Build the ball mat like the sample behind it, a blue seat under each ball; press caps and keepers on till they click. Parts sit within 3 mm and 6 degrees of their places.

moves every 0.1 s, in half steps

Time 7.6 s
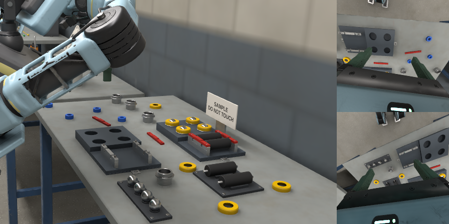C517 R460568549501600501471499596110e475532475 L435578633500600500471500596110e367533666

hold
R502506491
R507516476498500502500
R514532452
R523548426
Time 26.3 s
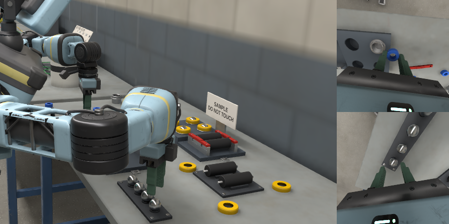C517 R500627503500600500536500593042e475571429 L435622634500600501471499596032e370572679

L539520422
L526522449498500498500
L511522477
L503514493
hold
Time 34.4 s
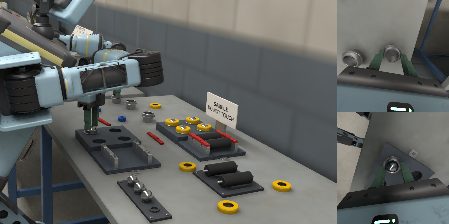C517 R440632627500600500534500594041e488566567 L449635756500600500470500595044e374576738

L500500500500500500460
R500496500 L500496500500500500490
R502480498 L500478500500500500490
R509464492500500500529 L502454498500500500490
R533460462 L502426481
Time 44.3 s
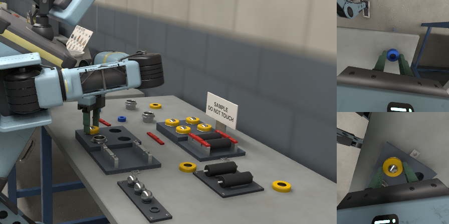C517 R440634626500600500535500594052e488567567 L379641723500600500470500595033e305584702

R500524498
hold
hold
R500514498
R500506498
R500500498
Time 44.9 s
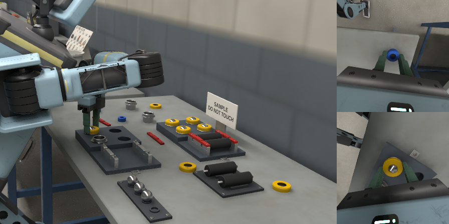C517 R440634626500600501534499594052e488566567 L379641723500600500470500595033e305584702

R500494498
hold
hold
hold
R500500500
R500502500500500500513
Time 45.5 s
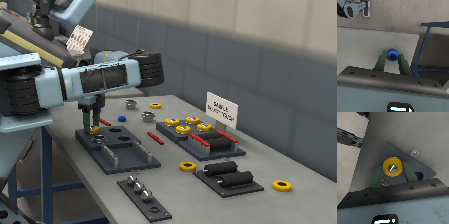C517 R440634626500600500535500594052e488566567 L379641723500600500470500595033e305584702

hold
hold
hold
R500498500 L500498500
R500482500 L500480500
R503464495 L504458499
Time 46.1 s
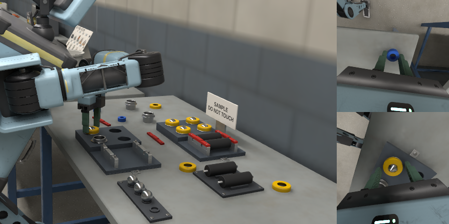C517 R440632626500600500535500594065e488565567 L379640723500600500470500595033e305584702

R519454465 L526432497
R539456432500500500477 L552416493e545494558
R554472411500502500500 L582428482e571496583
R559488403 L602454472e596486594
R560498399498502500500 L610478460498500500500e610484591
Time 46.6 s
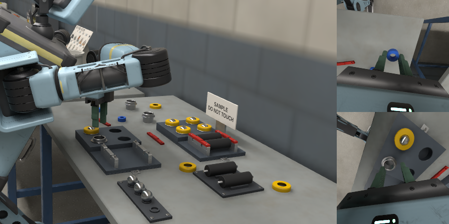C517 R451623608500600501535499594042e493560543 L396622719499600501470499595033e320581719

R560498399498502500500 L610490450
R558498400 L605498437500500498500
R560500399498502500500 L599502428
R560502399e465516366 L591502419
R560502399500502500500e452516369 L583500411
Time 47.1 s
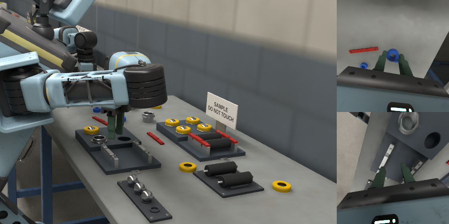C517 R468623581500600500537500593042e489565506 L423621702499600501470499595033e355577736

R556500398500502500500e441518376 L573500401498500498500
R552500397498504500500e435522387 L563500394
R546500392e425524397 L552500391
R540500391500502500500e415522402 L543500386e642484474
R536500390500502500500e410524415 L532500383e635484463
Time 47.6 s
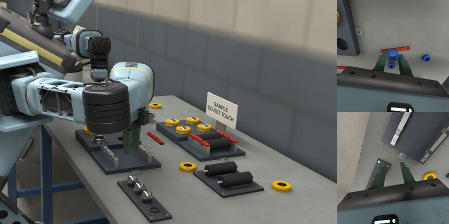C517 R482623552500600500539500592042e469570475 L440621673500600500470500595033e395574736

R535500388e411524427 L523498380e634484447
R537502388500502498500 L519500377498500500500e629488435
R536506390 L517500378e624488420
R532508401498502500500 L517500380e614490410
R527512416 L517500380e603486398
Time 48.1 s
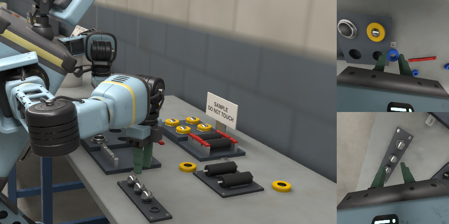C517 R492624522500600500541500591042e446577459 L445621640500600501470499595033e430570716

R517518445 L517502380
R508520472 L518506382
R504512491 L516512392
L513520409
L510524443
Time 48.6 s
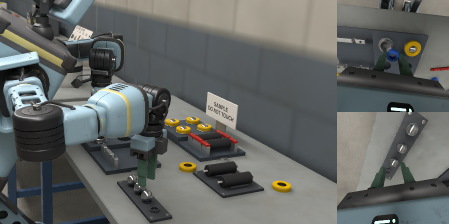C517 R495628513500600500541500591042e442578457 L449623610500600501470499595033e450569687

L504524472
hold
L500504500
hold
hold
L500500500
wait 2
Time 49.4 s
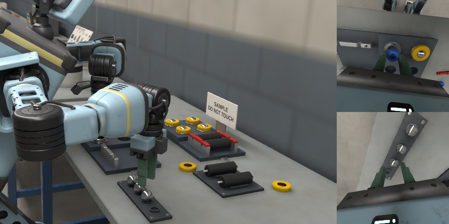C517 R494627514500600500541500591042e442578457 L450626606500600500470500595033e452571684

R502520502 L500510498
R505538503 L500520498
R505542503 L500522498
R502536502502500500500 L500520500
R498526500 L500514500
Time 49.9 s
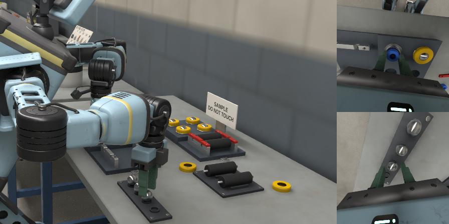C517 R495636514500600500541500591042e443579457 L450631606500600500470500595033e452574683

R498514498500500500460 L500508500500500500512
R500506500500500500460 L500504500
R500502500500500500460
R500500500500500500471
R500498500 L500498500
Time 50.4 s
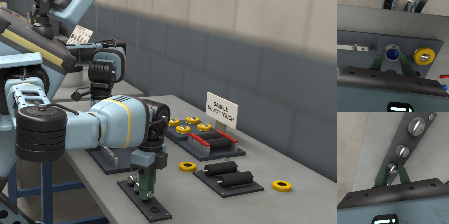C517 R495638514500600500541500591029e442579457 L450632606500600500470500595045e452575683

R500480500 L500480502
R499456506 L504462509500500500517
R492432528 L520460547e479472545
R482422557 L537468586
R472440588 L548480608
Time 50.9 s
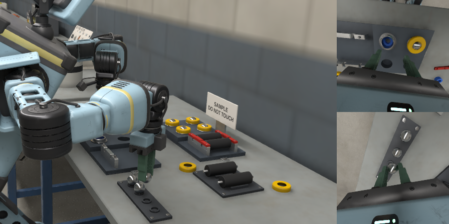C517 R493624520500600500541499591029e446577459 L454624615500600500470500595062e447570693

R462470608 L549492614
R460488617500500500500 L549498614
R460496617 L549502612
R460498619 L549502612
R458500619e590456595 L549502612e446502553
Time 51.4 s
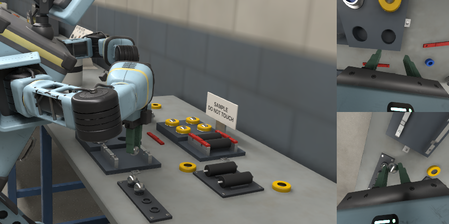C517 R482620552500600500541500591029e470572475 L468623647500600500470500595062e431573715

R453500616e582450607 L549502612e448500546
R447498614e574462617 L547502613e455500536
R438500611e566474627 L547504613e463506528
R435500608e553476634 L548504610e472508520
R433502606e541478643 L544510601e481508514
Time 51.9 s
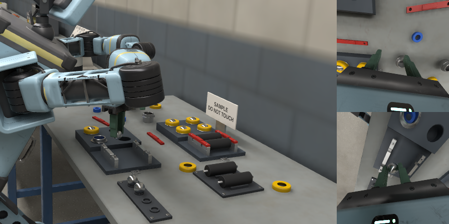C517 R467620580500600500541500591029e490562509 L480623674499600499470501595062e420574724

R432506604502500500500 L537518586
R439516595 L522524557502500500500
R448524583 L512522528
R468530552 L506514509
R487528523
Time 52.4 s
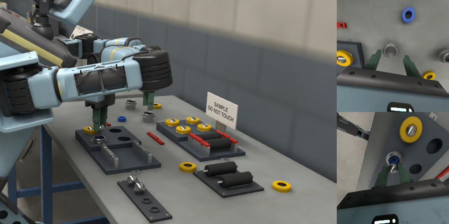C517 R450626605500600500541500591029e494561541 L487628691499600499470500595062e418576726

R497518507
hold
hold
hold
hold
R502508502 L503514495
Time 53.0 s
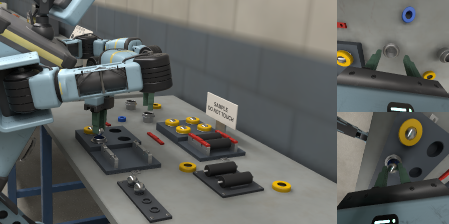C517 R450628606500600501541500591029e494563543 L487628691500600500470500595062e418576726

R502516502 L507526492
R500516502498500498500 L505530495
R500512502 L502524500
R498510500500500500500 L500518500
R498506498 L500510500
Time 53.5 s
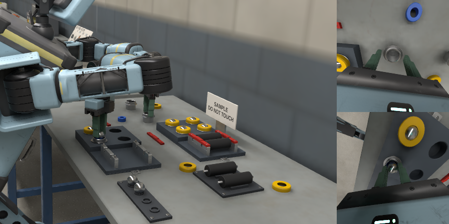C517 R450632607500600500541500591029e494565544 L488635690499600500470500595062e419579725

L500504500
R502500500
R500500502500500500512 L500500500502500500460
R500500500 L500500500500500500460
R500500500 L500500500500500500460
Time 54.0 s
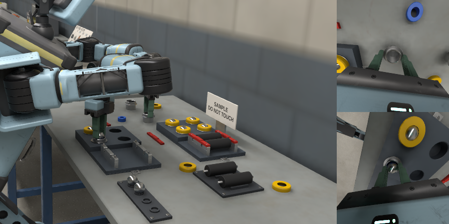C517 R450632607500600500541500591029e494565544 L488635690500600500470500595044e419580725

L500500500500500500460
L500500500500500500490
L500500500500500500490
R500496500 L500496500500500500490
R502480500 L500478500
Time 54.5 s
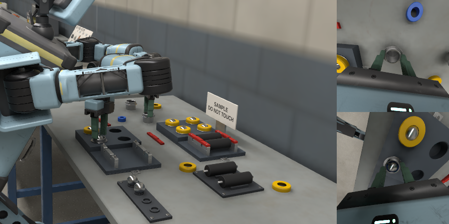C517 R450632607500600500541500591041e494565544 L488635690499600500470500595043e419580725

R509464496500500500529e497472484 L499454496e500490500
R539462481 L495430477e503466497
R572468466 L490418451e514452489
R593480458 L486430423e521464483
R597490457 L481454404e528478478
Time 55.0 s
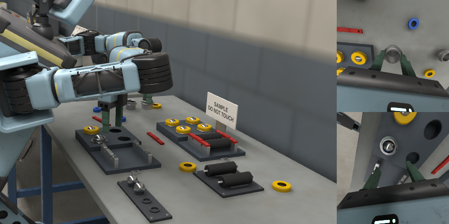C517 R464623601500600500541500591070e494561529 L486618680500600500470500595043e422572723

R597498457 L476476397e533482472
R597500459 L475486395
R597502457 L475496393
R595502457 L475498391498500500500
R596500459500500500500 L475498391e545488452
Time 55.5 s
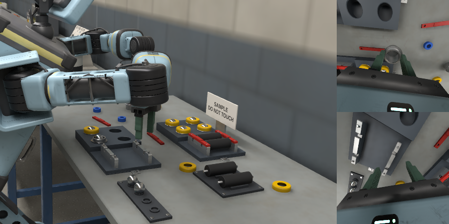C517 R491623589500600500541500591070e491565511 L479615651500600501470499595043e433569713

R596500459 L473500393
R597504457 L473502393
R596512459 L475510395
R586522463 L477522405
R573530468 L481534420
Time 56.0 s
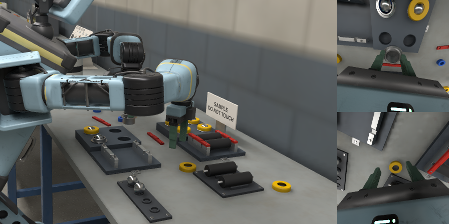C517 R517625578500600500541500591070e490569505 L472618622500600501470499595043e446568695

R545534480 L488534452
R519530492e502506502 L493530479e509510484
R504516499 L497518497
R500502502
R500498502
